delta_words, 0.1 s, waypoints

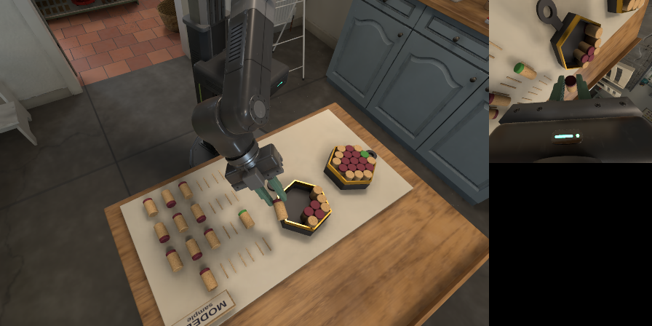R 92 513 254, 55 78 -30, 83 -55 11, 22. Base. Camera 632, 4 83 56, 100 -4 0

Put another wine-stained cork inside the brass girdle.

R right 34 up 13 away 31 tipaway 7 cw 4 tipright 6 close 22 B500500500
